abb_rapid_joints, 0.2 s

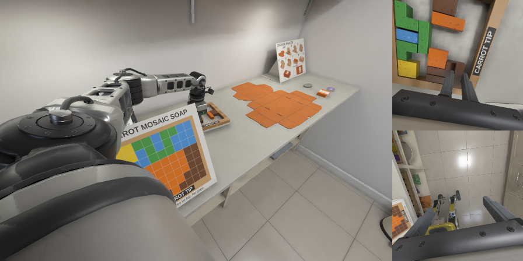R joints -17 136 40 104 -45 92 -142, 365 -255 393, 0 0 -100, 0 -100 0, 110. L joints 67 63 -76 64 -96 78 -15, 480 489 51, 2 -2 -100, -27 -96 1, 18. Torso joints 478. Base. Head 49 42. Camera 95 63 498, 49 56 -67, 75 -66 0
T_ROB_R: MoveAbsJ [-17.1,135.6,39.9,104.2,-44.6,91.7,-141.9], vmax, fine, tool0;
T_ROB_R: g_MoveTo 110.0;
T_ROB_L: MoveAbsJ [66.8,62.6,-76.0,64.3,-95.7,78.5,-15.1], vmax, fine, tool0;
T_ROB_L: g_MoveTo 17.9;
Set_torso [477.8];
Set_base [0.0,0.0,0.0];
Set_head [48.7,42.1];

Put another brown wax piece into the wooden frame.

T_ROB_L: MoveAbsJ [66.2,62.6,-76.0,64.1,-95.6,77.8,-15.3], vmax, fine, tool0;
T_ROB_L: g_MoveTo 0.0;
Set_base [-0.3,-0.1,0.0];
Set_head [48.6,42.1];
